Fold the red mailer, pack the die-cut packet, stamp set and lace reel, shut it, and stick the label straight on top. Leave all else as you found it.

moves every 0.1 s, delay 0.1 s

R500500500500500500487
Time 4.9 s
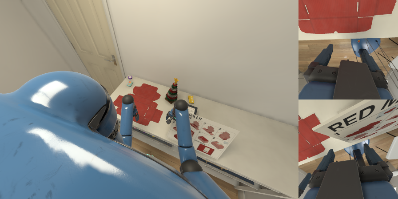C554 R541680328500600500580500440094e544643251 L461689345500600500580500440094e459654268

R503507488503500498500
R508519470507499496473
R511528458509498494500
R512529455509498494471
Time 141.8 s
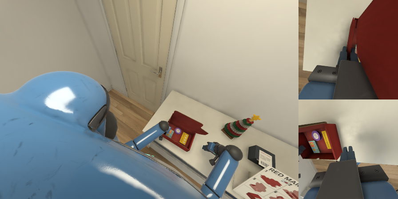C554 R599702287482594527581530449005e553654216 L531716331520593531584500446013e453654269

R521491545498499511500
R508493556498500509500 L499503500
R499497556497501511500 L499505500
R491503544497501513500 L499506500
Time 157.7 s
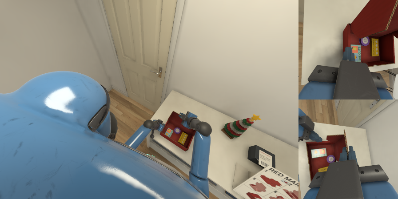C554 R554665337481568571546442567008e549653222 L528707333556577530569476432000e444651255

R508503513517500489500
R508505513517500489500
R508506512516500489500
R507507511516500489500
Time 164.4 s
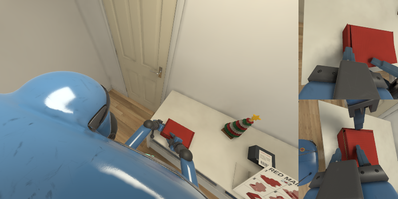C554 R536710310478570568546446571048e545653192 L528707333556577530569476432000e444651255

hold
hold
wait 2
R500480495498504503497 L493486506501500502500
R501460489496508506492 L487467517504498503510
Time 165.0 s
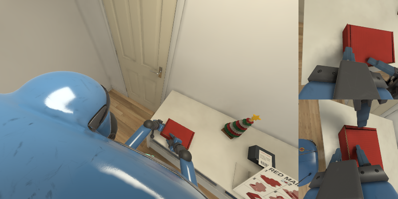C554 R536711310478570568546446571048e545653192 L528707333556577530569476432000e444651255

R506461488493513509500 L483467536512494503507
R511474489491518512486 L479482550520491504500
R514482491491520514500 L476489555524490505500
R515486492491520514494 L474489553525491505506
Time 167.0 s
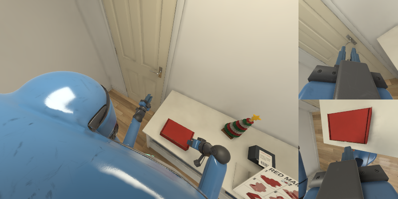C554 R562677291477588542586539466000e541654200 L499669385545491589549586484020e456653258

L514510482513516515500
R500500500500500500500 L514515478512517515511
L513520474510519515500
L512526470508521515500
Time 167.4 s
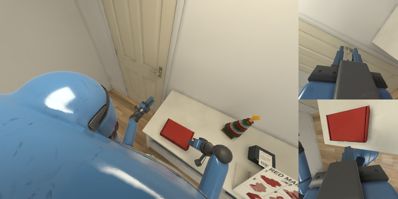C554 R562676291477588541584540463000e542654200 L504672378567487573524597495031e458653260

L510531466505522515500
L507528468503519513500
L503516481501511507500
hold
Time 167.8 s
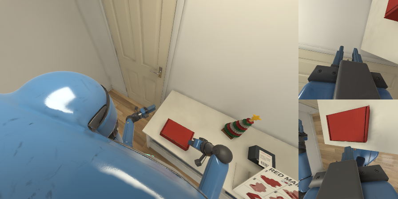C554 R562676291477588541584540463000e542654200 L508685364588498548502600500031e460654262

hold
hold
hold
L501499501
hold
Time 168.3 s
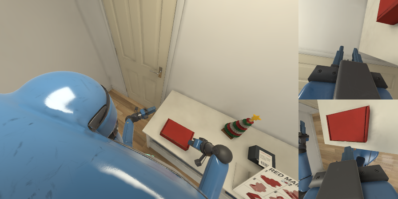C554 R562676291477588541584540463000e542654200 L509686362589500545500600500031e460654263

hold
hold
B501497498
B502490494
B504481490
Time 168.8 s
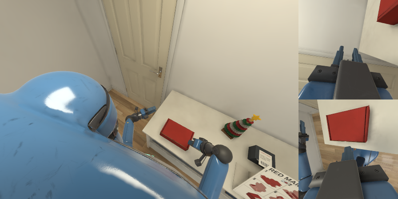C554 R562676291477588541584539463000e542654200 L509686362589500545500600500031e460654263

B506472486
B508464481
R504501498 L505499498 B509456477
B511450473
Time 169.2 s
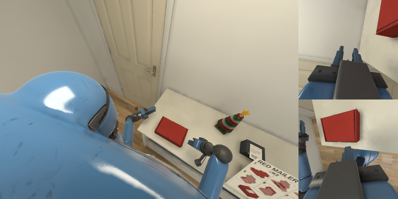C554 R563676290477588541584539463000e543654200 L509686362589500545500600500031e461654262

B512445470
B512441468
B512437467
B513434465
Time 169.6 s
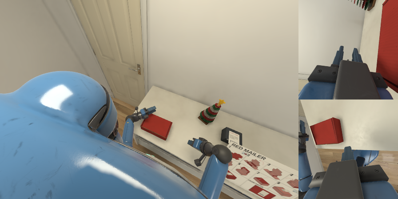C554 R562677291477588541584539463000e542654200 L509686362589500545500600500031e460654262

B513433464
B513433464
B513434465
B513437466
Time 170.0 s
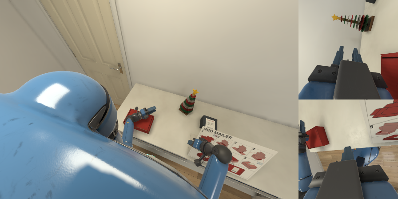C554 R562677291476588541584540463000e541654200 L509686363589500545500600500031e459654263

B512441468
B511445470
R498499500 B510451473
B509457477
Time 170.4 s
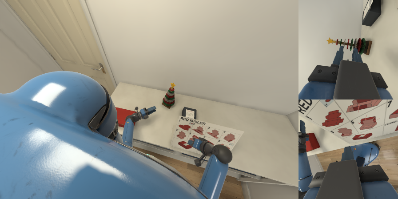C554 R562677291476588541584540463000e541654200 L509686363589500545500600500031e459654263

B508464481
B506472485
B504481490
B503490495
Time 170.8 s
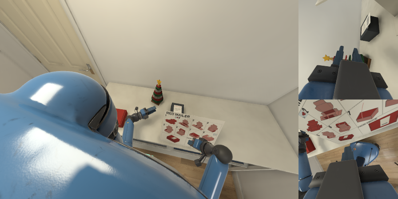C554 R561677291476588541584540463000e540654201 L508686363589500545500600500031e459654263

hold
hold
hold
hold
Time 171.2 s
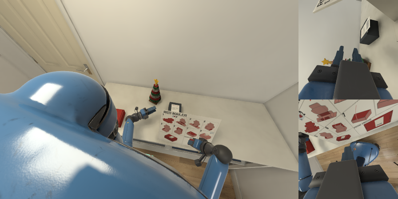C554 R562677291477588541584540463000e542654200 L509686362589500545500600500031e460654263

hold
hold
L514507499 B500500500
L525516500500501500500
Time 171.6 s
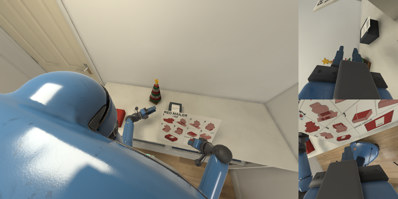C554 R562677291476588541584540463000e541654201 L509686363589500546500600500031e459654264

L528519500
L528519500
L529519498500501500500
L530518498
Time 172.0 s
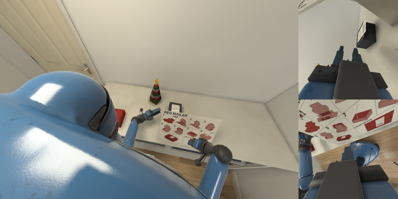C554 R562677291477588541584539463000e542654200 L521693362590500545500600500031e459654267

L530518498500501501500
L527517499
L516511500
L504504500
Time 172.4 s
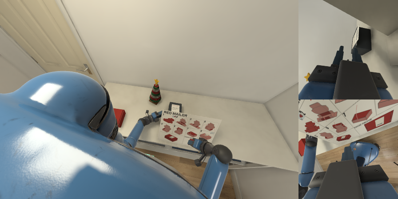C554 R562677291477588541584540463000e541654201 L534701362590500543500600500031e460654275

hold
hold
hold
hold
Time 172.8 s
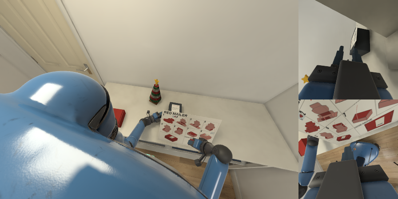C554 R562677291477588541584540463000e542654200 L535702362590500543500600500031e461654276

hold
L499499500
hold
hold
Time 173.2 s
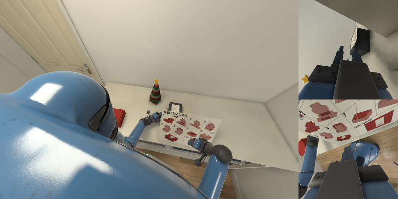C554 R562677291477588541584540463000e541654200 L535702362590500543500600500031e460654276

hold
L509508500
L519515501
L525515502
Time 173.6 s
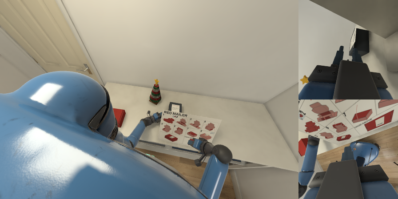C554 R562677291477588541584540463000e542654201 L537705362590500543500600500031e461654278

L526512503
L527507503500500500500
L525503502
L516501500
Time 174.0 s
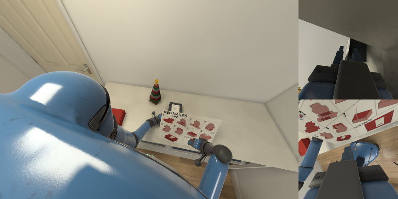C554 R562677291477588541584540463000e541654200 L549709363590500543500600500031e467653287

hold
hold
L499499500500501500470
hold
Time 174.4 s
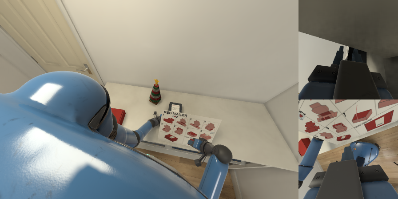C554 R562677291477588541584540463000e542654200 L552709363590500543500600500031e469652290

hold
hold
L500500500
hold
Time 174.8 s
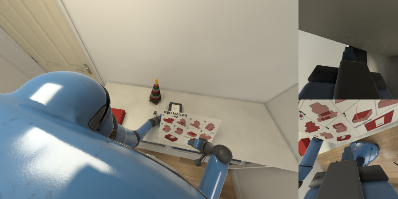C554 R562677291477588541584540463000e542654200 L551709363590500543500600500000e469652290

hold
hold
L500495501
L500489502
L501482504
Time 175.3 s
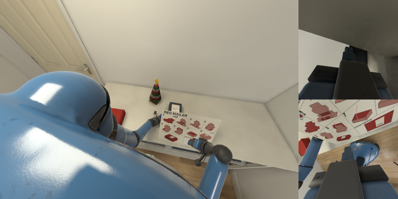C554 R562677291477588541584540463000e542654200 L552707363591500542500600500000e468653288

L501479504500499500500
L500480503
L498481502
L487480504
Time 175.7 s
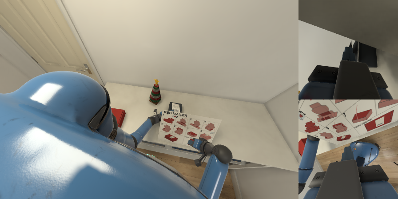C554 R562677291477588541584540463000e542654200 L552699365590500543500600500000e466653283

L475479505
L468483504
L465487502
L463490499
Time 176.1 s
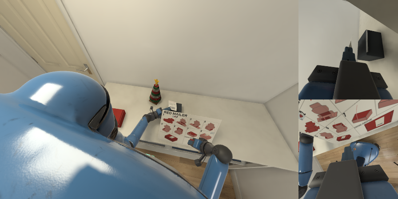C554 R562677291477588541584540463000e542654200 L541691367590500543500600500000e461654277

L464491496
L464492493
L467494492
L480496494
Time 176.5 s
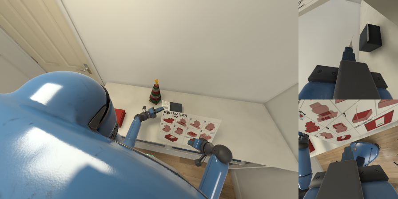C554 R562677291477588541584540463000e542654200 L524688364590500543500600500000e459654268

L494498498
hold
hold
hold
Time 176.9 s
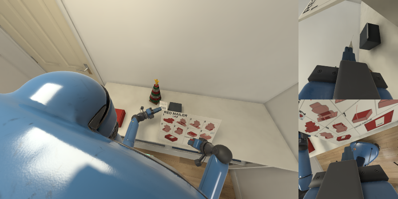C554 R562677291477588541584540463000e542654200 L521687363590500543500600500000e459654266

L500500500
B498503503
B496509509
B493516515
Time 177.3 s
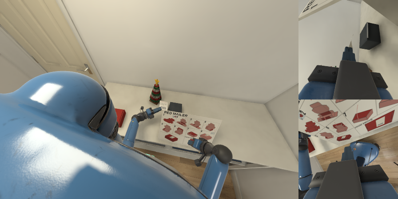C554 R562677291476588541584540463000e541654200 L521687364590500543500600500000e458654266

B490522521
B487527526
B485532531
B483535534
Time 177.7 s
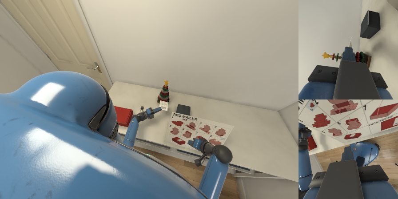C554 R562677291476588541584540463000e543654199 L521687363590500543500600500000e460654266

B481538538
B479541540
B479542542
B479542542
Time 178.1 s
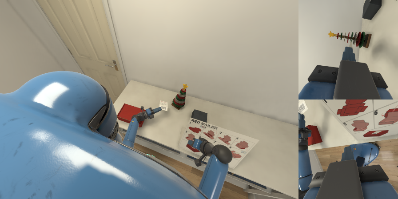C554 R562677291476588541584540463000e541654200 L521687363590500543500600500000e458654266

B479543542
B479542541
B480539539
B482536536
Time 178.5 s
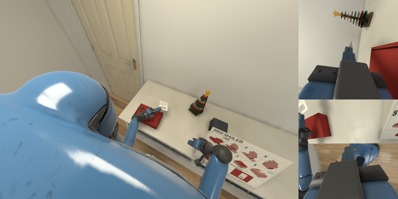C554 R562677290477588541584539463000e542654200 L521687363590500543500600500000e459654265

B484532532
B486528528
B489523523
B492517517
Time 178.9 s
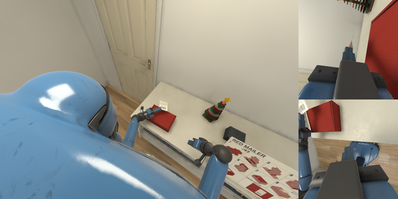C554 R562676291477588541584539463000e542654200 L521687363590500543500600500000e459654266

B495511511
hold
hold
hold
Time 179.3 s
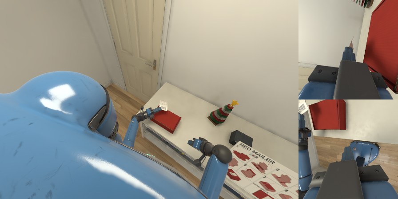C554 R562676291477588541584539463000e543654200 L521687363590500543500600500000e460654266

hold
hold
hold
R494503519 L501502492497506501500
